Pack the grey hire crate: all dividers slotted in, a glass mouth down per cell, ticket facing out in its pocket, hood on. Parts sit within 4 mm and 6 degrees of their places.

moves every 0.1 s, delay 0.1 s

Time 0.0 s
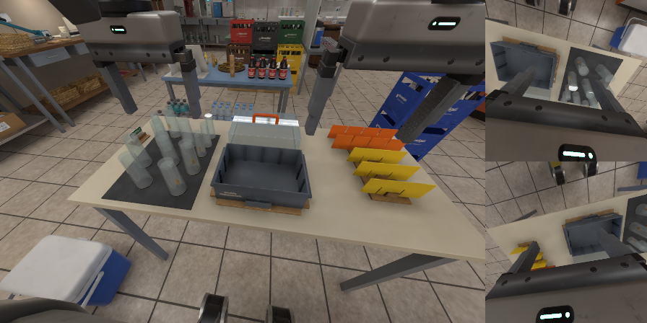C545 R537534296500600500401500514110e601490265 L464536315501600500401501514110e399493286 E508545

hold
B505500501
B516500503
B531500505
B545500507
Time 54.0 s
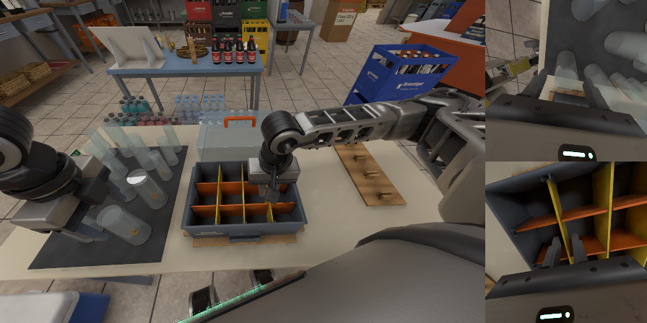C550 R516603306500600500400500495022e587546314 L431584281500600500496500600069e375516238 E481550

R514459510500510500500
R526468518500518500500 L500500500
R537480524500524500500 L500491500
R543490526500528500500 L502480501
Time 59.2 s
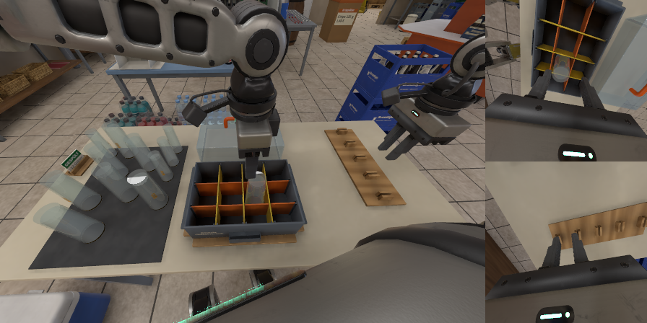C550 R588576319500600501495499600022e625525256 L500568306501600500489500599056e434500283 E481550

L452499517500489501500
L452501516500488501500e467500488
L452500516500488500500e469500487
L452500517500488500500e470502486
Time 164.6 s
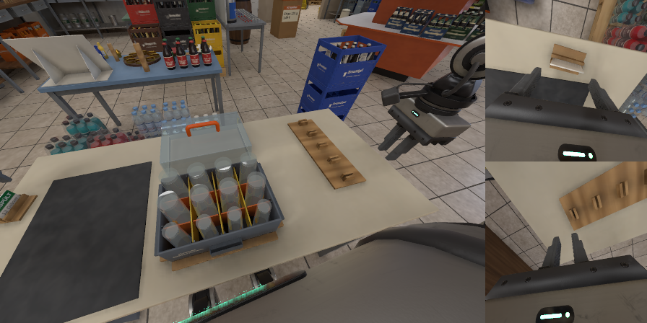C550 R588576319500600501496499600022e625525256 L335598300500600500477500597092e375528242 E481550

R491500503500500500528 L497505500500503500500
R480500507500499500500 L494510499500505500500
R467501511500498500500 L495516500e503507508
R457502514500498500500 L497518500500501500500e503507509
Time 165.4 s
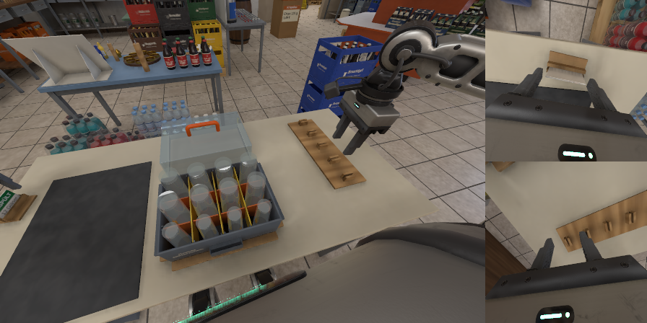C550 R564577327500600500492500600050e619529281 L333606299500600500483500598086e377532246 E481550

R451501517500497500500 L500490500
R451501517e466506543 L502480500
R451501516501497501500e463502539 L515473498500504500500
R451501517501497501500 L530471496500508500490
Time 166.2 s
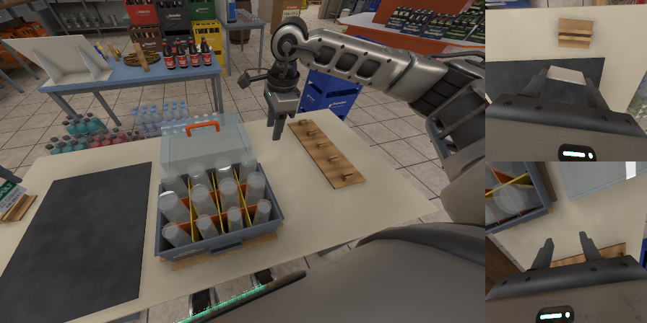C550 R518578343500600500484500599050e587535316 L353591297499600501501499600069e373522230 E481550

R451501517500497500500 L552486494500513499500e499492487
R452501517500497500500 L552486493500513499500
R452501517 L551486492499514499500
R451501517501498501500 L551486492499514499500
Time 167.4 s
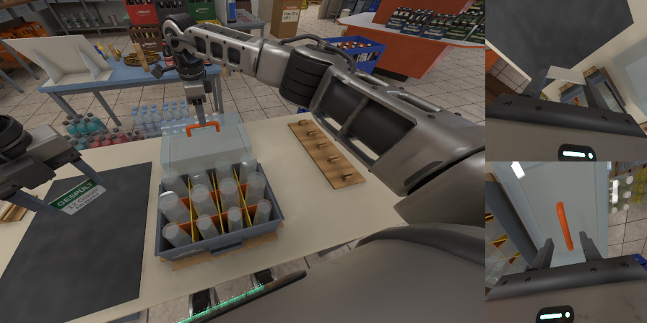C550 R466579360501600500475500597050e527531322 L421572287500600500560500580069e375511231 E481550

L551486491500513500500
L551487490500513500500
L552492489499514499500
L552497489499514499500e527483536
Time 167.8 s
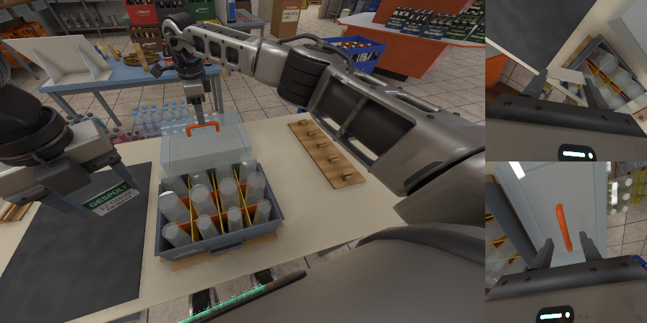C550 R465579360500600500474500597050e526531322 L443566283499600501576500566069e381503243 E481550

L552501488500514499500e532484537
L552503488500515499500e537487537
L552506488500515499500e541491537
L552508488500514499500e545494536
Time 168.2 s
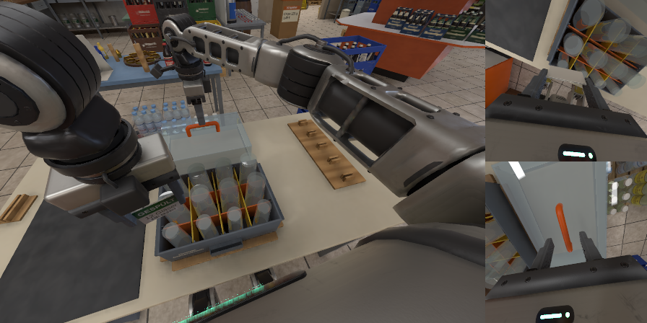C550 R465579360500600500474500597050e526531322 L466567278499600500588501547069e396496260 E481550

L551513488500513499500e548498534
L546520489500512499500e548504531
L533533492500509499500e539512526
L519544496500505499500e529519522
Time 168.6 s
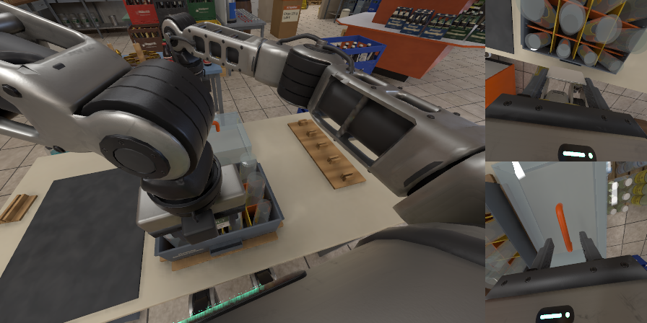C550 R465579360500600500474500597050e526531322 L484573273499600500595501531069e417495275 E481550

L509544499e519521517
L503537500e512519512
L500527500e507514508
L500517501e505509505
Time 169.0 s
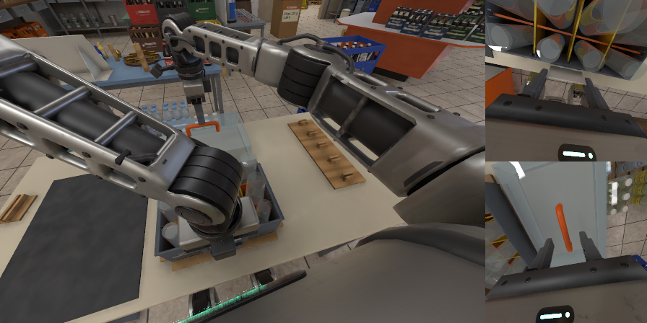C550 R465579360500600500474500597050e526531322 L490592271500600500596500527069e426503283 E481550

L500509501e503505502
L500505500e501502501
hold
hold
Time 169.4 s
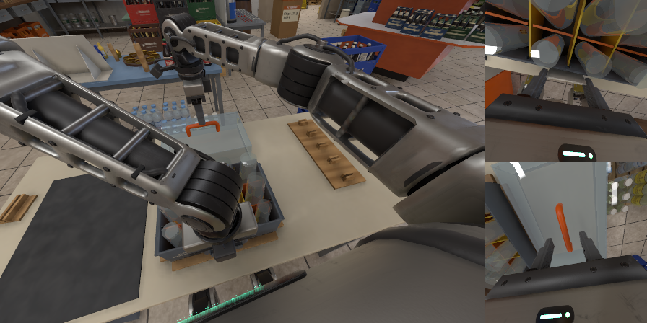C550 R465579360500600500474500597050e526531322 L490596272500600500596500527069e428506284 E481550

hold
L500503499
L500507499
L500509499
L500509500
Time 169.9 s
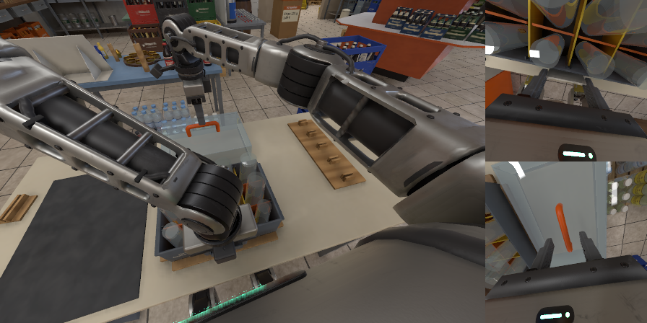C550 R465579360500600500474500597050e526531322 L489598271500600500596500527069e429507284 E481550

L500510500
L500511500
L500510500
L499508500
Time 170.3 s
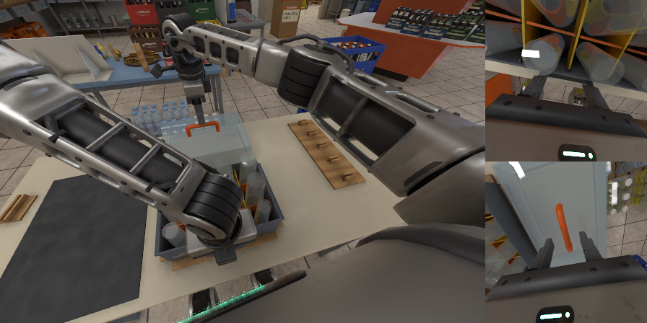C550 R465579360500600500474500597050e526531322 L490602271500600500596500527069e430510286 E481550

hold
hold
hold
L500500500500500500515
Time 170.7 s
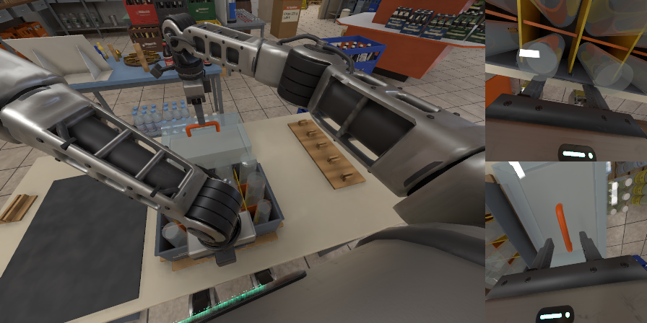C550 R465579360500600500474500597050e526531322 L489604271500600500596500527069e430511286 E481550

hold
hold
hold
L500495500
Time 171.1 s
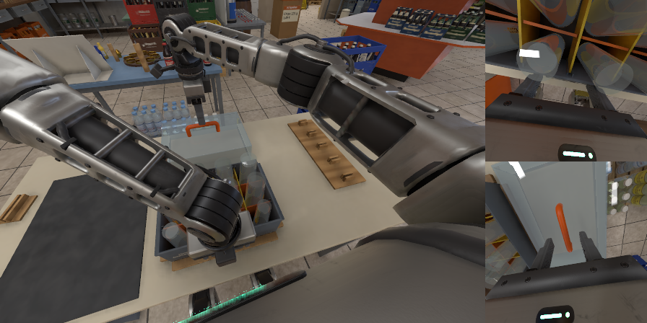C550 R465579360500600500474500597050e526531322 L489604271500600500596500527084e430511286 E481550

L500486500
L499474501
L497461501
R500505500 L489457503
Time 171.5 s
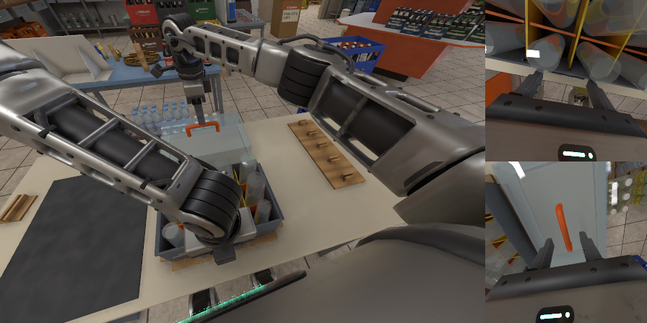C550 R465579360500600500474500597050e526531322 L489598271500600500596500527084e428507284 E481550

R499513499 L475463507e464478477
R499521499 L463473511
R499525499 L456483513
R499524500 L452490513
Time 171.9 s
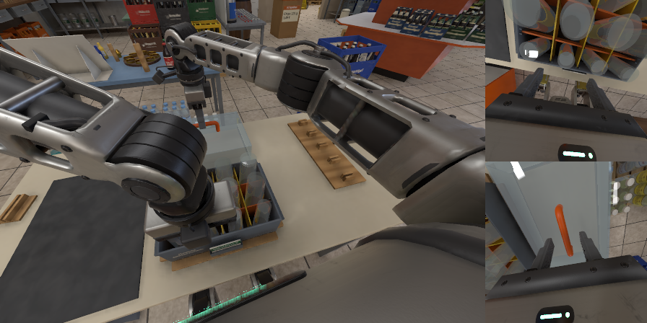C550 R465584360500600500474500597050e526534322 L479582274500600501596500527084e413498275 E481550

R500517500 L451493513
R500510500500500500460 L451495512e460506463
R500504500500500500460 L450498511e464507461
R500495500500500500462 L450499509
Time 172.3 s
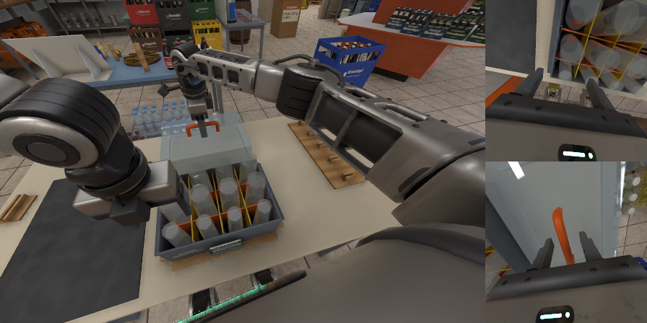C550 R465592360500600500474500597050e526538321 L461578279501600500596499527084e392501259 E481550

R500485500 L449499508
R500469498 L449498507
R501454494 L450498505
R503447489 L450499504e485512463
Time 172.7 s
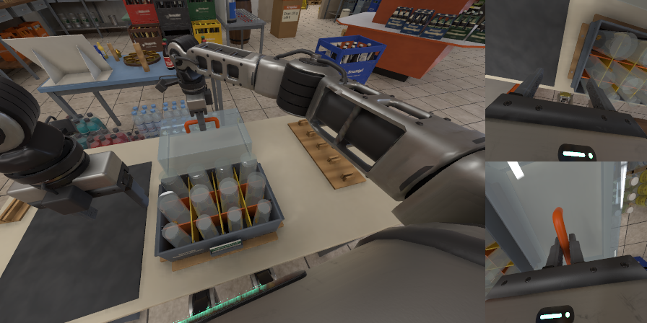C550 R465586360500600500474500597013e526535322 L436578283501600500596499527084e379507241 E481550

R505448484 L449499503e489511466
R506450482 L449498502e492512469
R505449481e507473500 L450498501
R506455476e512468499 L455499500
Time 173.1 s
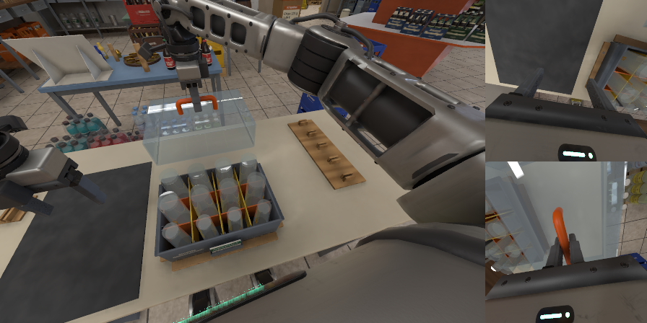C550 R467564353500600500474500597013e530524323 L413577285501600500596499527084e373513225 E481550

R509466468e520466499 L462499500
R512480461e525473499 L471499499
R514491454e526479499 L481499500
R514498449e524485499 L489500500
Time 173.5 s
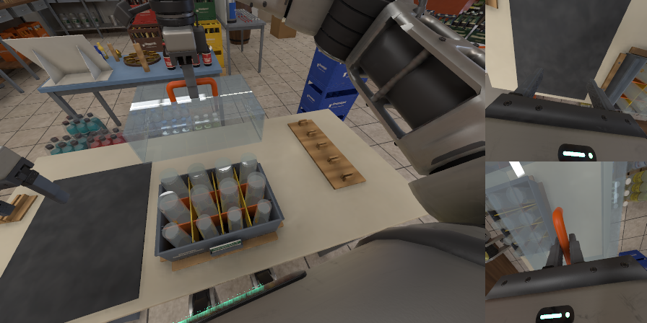C550 R470550342500600501474499597013e539511323 L397577284501600500596499527084e372517216 E481550

R515500448 L494500500
R515500448
R514499448
R513500452
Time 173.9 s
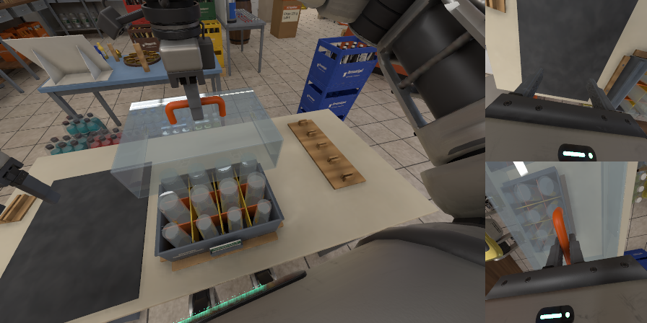C550 R477549318500600501475499597013e548507322 L393577284500600500596500527084e372518215 E481550

R511503459
R507507472 L500500500
R503511486
R500511495
